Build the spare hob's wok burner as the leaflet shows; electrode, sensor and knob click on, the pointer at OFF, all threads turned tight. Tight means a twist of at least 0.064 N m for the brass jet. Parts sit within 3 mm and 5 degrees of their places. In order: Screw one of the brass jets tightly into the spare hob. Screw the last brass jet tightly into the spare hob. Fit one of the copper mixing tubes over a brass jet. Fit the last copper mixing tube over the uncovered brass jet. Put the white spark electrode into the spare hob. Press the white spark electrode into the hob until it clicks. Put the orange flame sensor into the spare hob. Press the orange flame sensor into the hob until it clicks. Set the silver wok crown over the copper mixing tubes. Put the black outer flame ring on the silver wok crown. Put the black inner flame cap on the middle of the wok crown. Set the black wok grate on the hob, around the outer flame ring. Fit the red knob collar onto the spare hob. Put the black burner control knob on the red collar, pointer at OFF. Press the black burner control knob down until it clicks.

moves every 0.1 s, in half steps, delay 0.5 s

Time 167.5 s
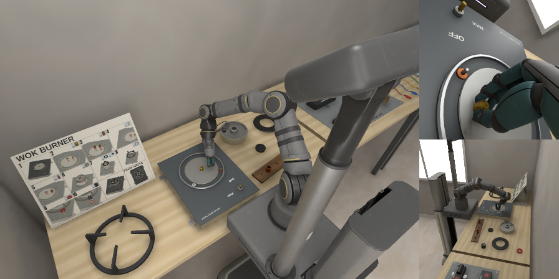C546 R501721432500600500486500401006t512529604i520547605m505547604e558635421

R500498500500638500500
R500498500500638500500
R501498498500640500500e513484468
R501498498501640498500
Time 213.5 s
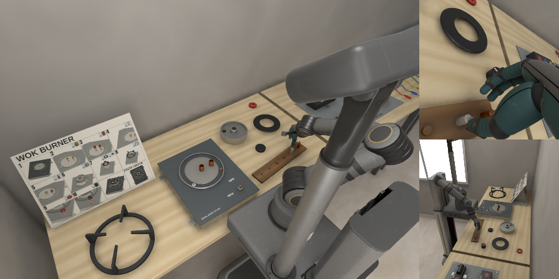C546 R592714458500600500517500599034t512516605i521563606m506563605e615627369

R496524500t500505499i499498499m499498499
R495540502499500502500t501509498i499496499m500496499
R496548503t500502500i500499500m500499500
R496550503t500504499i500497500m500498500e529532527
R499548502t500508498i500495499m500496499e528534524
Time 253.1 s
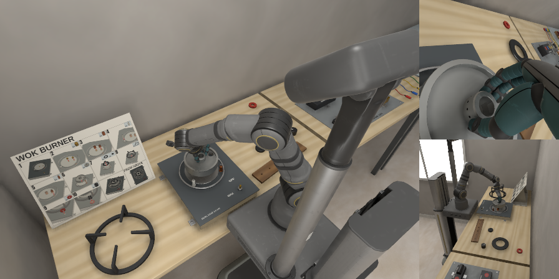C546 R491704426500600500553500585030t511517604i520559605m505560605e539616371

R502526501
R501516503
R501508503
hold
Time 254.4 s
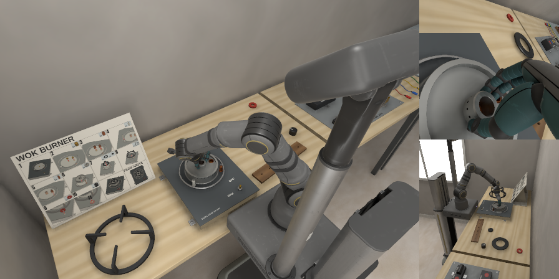C546 R491714426500600501555499584031t512516605i520560605m505560605e533619371

R518470522500496500500t501495500i500506500
R535472543500492500500
R560484570500488500500
R577496594500482500500m501500500
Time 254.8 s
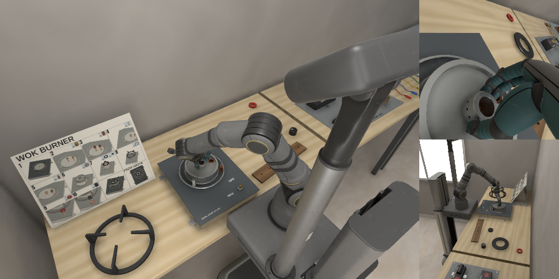C546 R491713426500600501555499584036t512514605i520562605m505563606e533619371

R594506611500480500500
R598512619500478500500
R604516622502478501500t500501500
R604518622502476501500
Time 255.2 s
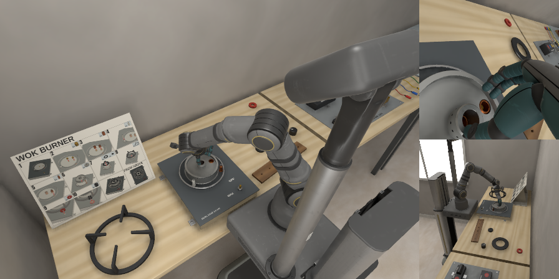C546 R494708430500600501552499585048t512509605i520569605m505569606e537617372

R604518622503476499500
R604518622503476499500
R605516625503478499500
R605516625502478501500
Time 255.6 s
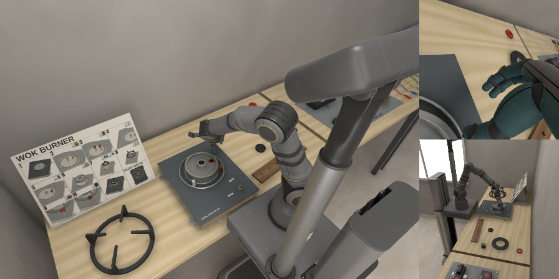C546 R509709449500600500542500591048t512508605i520569605m506569606e542615376

R604518626502478501500
R602518626502476501500
R602518626502476501500
R603518624502478501500
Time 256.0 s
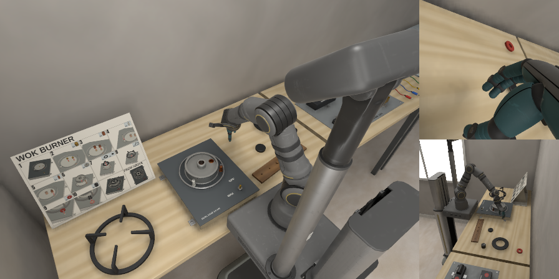C546 R526713469500600501529499596048t513509605i520569605m506569606e543616385

R603518624502478501500
R601516623502478501500
R597514619502478501500
R588512608503480504500
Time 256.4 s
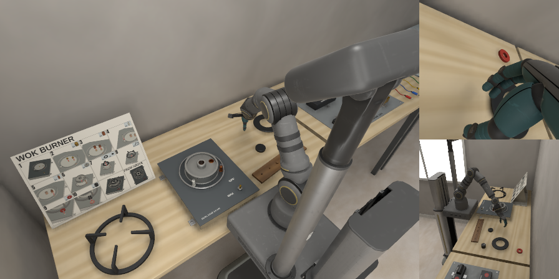C546 R544716490500600501516499599048t513509605i520569605m506569606e549620400

R569510583503486504500
R550506559503490504500
R525502532
hold
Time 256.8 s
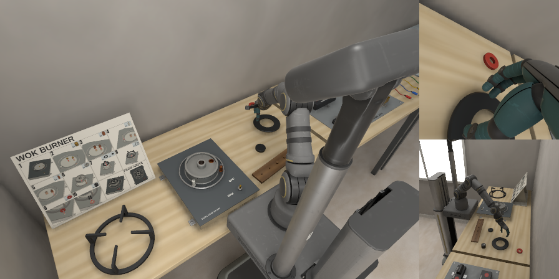C546 R561719510501600501503499600048t513509605i520569605m506569606e567629416

hold
hold
R500500500
hold
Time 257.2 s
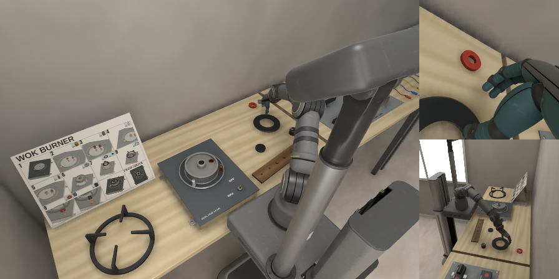C546 R572721524500600502494498600048t513509605i520569605m506569606e582642425

R500504500t500503500i500499500m500498500
R498514499t501512499i500494500m500494499
R498528499t500504500i500498500m500498499
R499544497499500497500t500498500
R499552497i500502500m500502500
R499550497
R498542499
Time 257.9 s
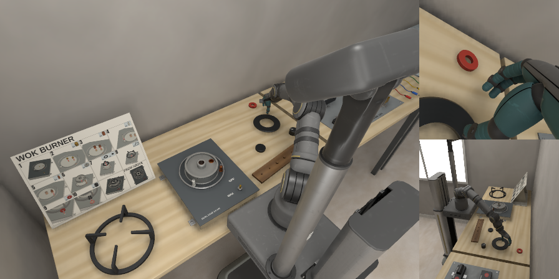C546 R573721525499600502494497600047t513510605i520569605m506569606e583644426

R498530499
R500518500
hold
hold
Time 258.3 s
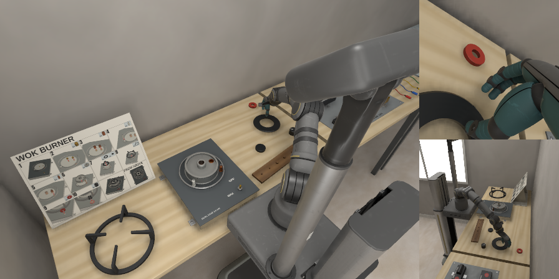C546 R573727525500600502494498600042t513512604i520567605m506567605e582647427

hold
hold
hold
R498500499
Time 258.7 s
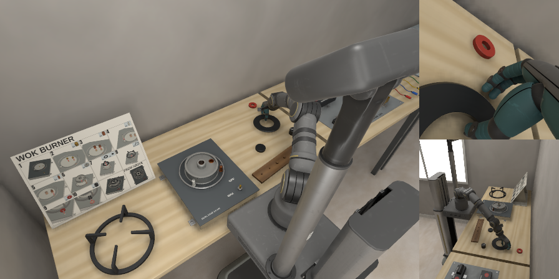C546 R573733524500600502494498600044t513511604i520568605m506567605e582650429

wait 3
Rt500504500i500497500m500498500
R500502500500498500500t500506500i500495500m500496500
Ri500495500
R500502500500500500500t500505500i500495500m500496500
Rt500505500i500495500m500496501
Ri500495500m500496501
Rt500505500i500495500m500495500
Rt500505500i500501500m500494500
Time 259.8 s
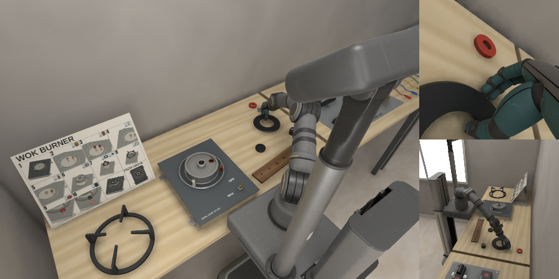C546 R573734524500600502493498600038t513514605i520564605m506565605e582650429

Rt500502500i500499500m500499500
Rt501512497i499494498m499495498
R500500500t502522494i499489497m499491496
R500496500t503528490i498487496m499487494
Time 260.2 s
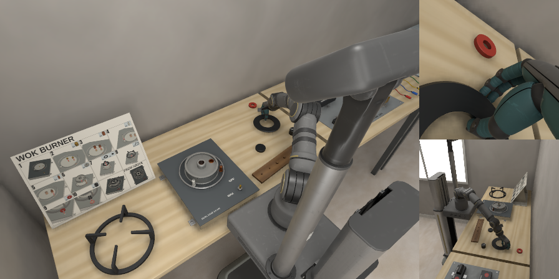C546 R573733524500600502493498600031t513516605i520559605m506560606e582650429

R498490499t503527491m500488495
R495484496t503527491i498486496m500487495
R482476483t502527491
R465472466500502500500
R443464442500506500500
R427462421500508500500
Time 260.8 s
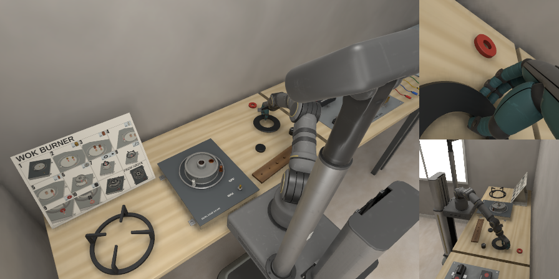C546 R573733524500600502493498600026t513519604i520557605m505558605e582650428

R412458405500510500500
R407458397498510499500
R404458395497510501500
R404460395497510501500
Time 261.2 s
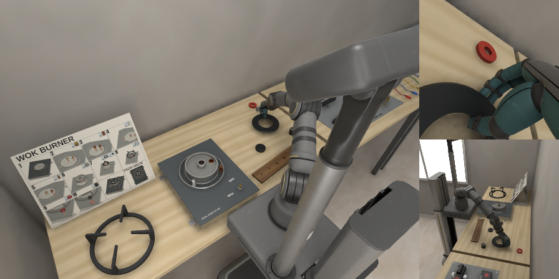C546 R569730521500600502494498600026t512518605i520557605m506558605e580645427

R402460394498510499500
R402460394498510499500
R400458393498510499500e433464398
R402460394498510499500
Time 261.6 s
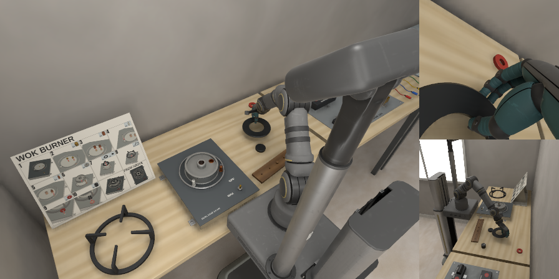C546 R555723505501600503499497600026t512518605i520557605m506558605e566630418

R402460394498508499500
R402462394498508499500
R400466393498510499500
R400470393498510499500
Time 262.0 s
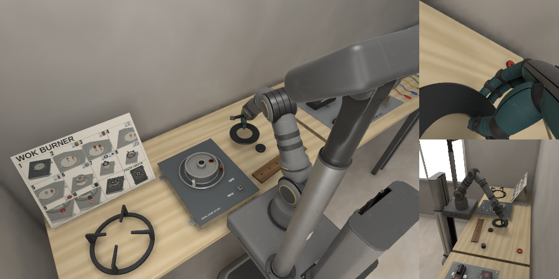C546 R538717487500600503505497600026t512518605i520557605m506558605e550621402

R400476393500510500500
R402484394500510500500
R408494399498508499500
R416502410498508499500
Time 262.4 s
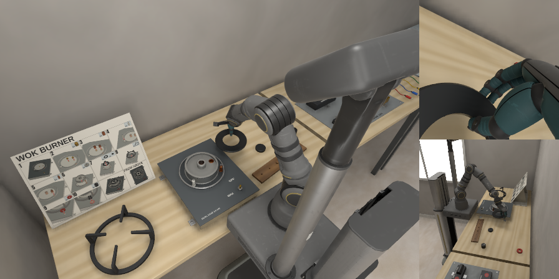C546 R522710469500600502510498599026t512518605i520557605m506558605e543616385

R436508430
R454508452
R475506473497502501500
hold
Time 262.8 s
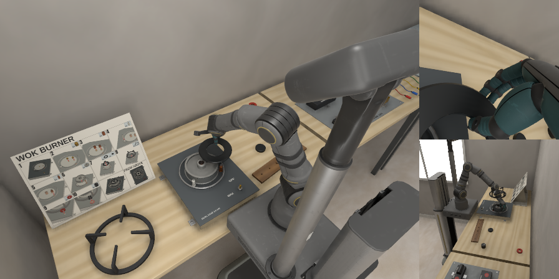C546 R505707451500600503516497599026t512518605i520557605m506558605e542614374

hold
hold
hold
hold
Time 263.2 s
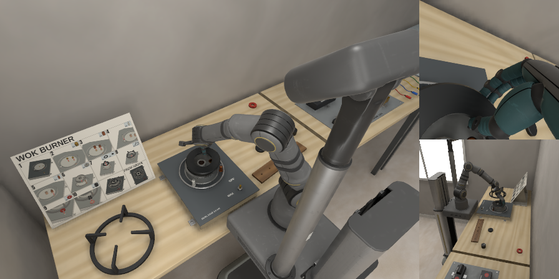C546 R494708440501600503519497598026t512518605i520557605m506558605e539616369

hold
R503498504t504528490
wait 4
R501500503497500501500
R503506504496500503500
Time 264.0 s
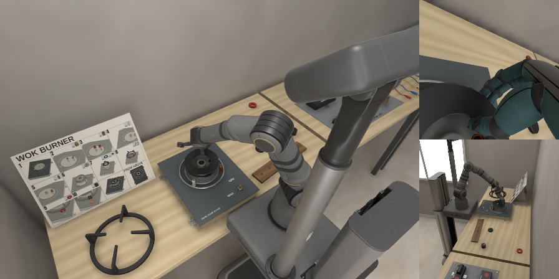C546 R494708439501600502519498598026t512518605i520557605m506558605e538616369

R503512504493500506500
R505518504490500506500
R503522504
R503522504494500504500
R501518503
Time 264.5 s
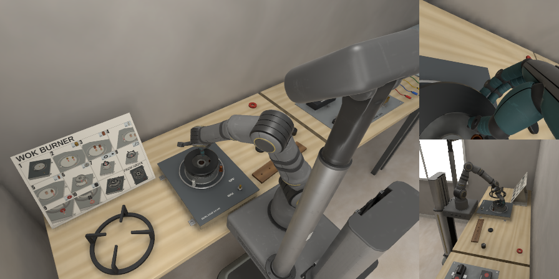C546 R494708439501600502519498598026t513518604i520557605m506558605e538616369

R501512503
hold
R502502501
hold
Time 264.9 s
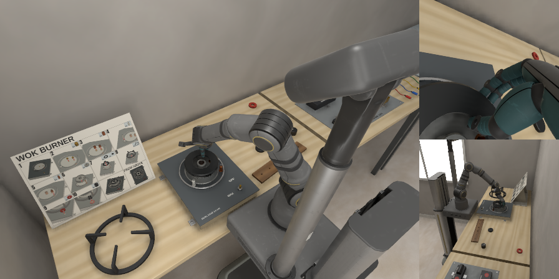C546 R494711439498600498519503598026t513518604i520557605m506558605e538616370

hold
Rt502521494i499490497m499491497
Rt500507498i500497499m500497499
R500500500t500499500i500501500m500501500
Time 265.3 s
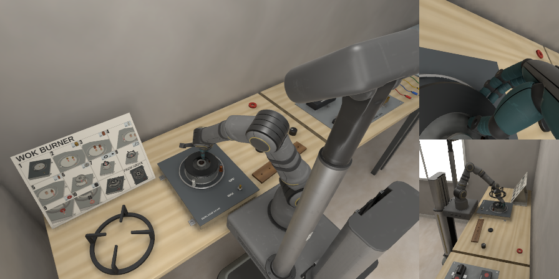C546 R494714439497600497519504598026t513518604i520557605m506558605e536617371

Rt500499500i500501500
R500496500t500499500i500502500m500502500
R502492501t500499500i500502500m500502500
R502484501t500495500i500506500m500506500
R507478503t500496500
R524476509t500498500m500503500
R546480520501500498500t500501500
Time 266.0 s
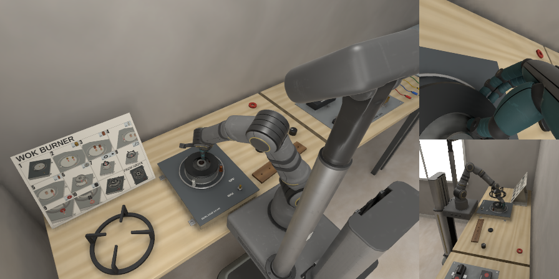C546 R494714439497600497519504598030t513516605i520558605m506559605e536617371

R579490533503500499500
R607502546504500497500
R628514556
R638522559504500497500
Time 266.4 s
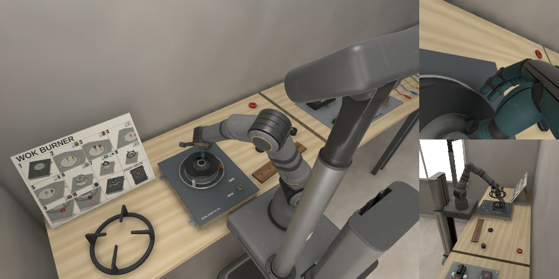C546 R494712439497600496519504598039t513513605i520563605m506564605e538616371

R642528560
R642530560504500497500
R644530561504502497500
R642530560504500497500
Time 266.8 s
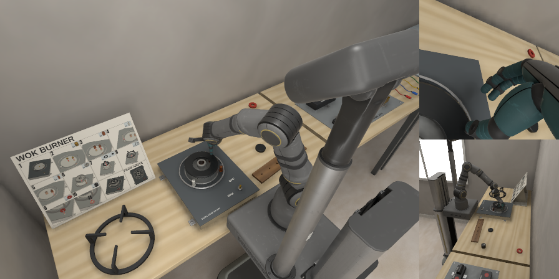C546 R505710444498600498519503598039t513513605i520565605m506565605e544613372

R635528557504500497500
R622526551504500497500
R594520540
R564514528
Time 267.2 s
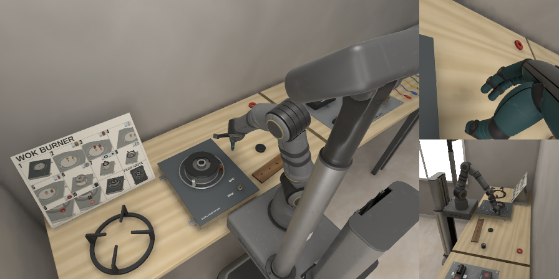C546 R528714454499600499519501598039t513513605i520565605m506565605e548612376

R535506514
R516502508
hold
hold
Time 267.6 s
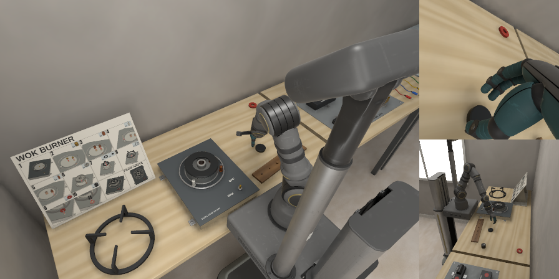C546 R551719464500600501519499598039t513513605i520565605m506565605e544615384

hold
hold
hold
hold
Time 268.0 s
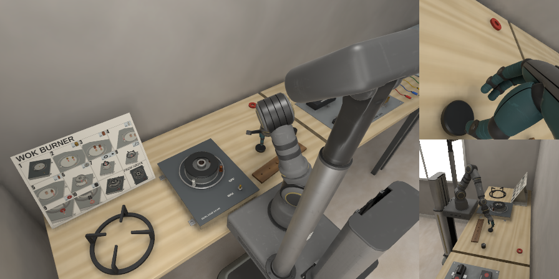C546 R560721467500600502519498598039t513513605i520565605m506565605e544617388

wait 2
R498510499t500495500i500506500m500506500
R498522499502500501500t500489500i500511500m500511500e452528508
R498540499e428548517
R500550500e421560522
R500552500
R502548501
R502536501
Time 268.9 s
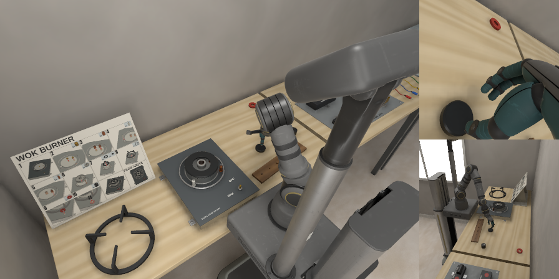C546 R560721467501600502519498598041t513513605i520566605m506566605e543617389

R502526501
hold
hold
hold
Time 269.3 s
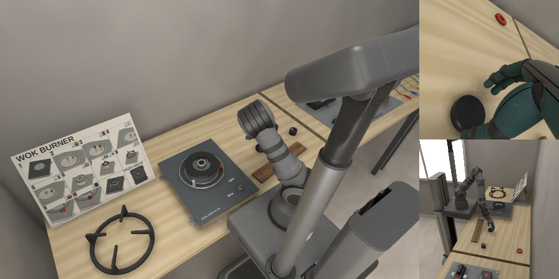C546 R559728467500600502519498598060t513503605i520575605m506576605e531626392

hold
Rt500505500i500494500m500495500
hold
Ri500494500m500495500
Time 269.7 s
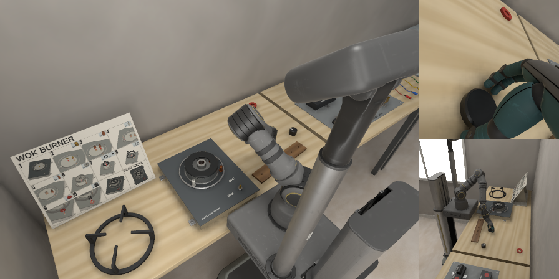C546 R560733467500600502519498598060t513503605i520576605m506576605e526631395

R499502502t500505500i500494500m500495500
Rt500505500i500495500m500495500
Rt500505500i500495500m500495500
Rt500505500i500495500m500495500
Rt500505500i500495500m500495500
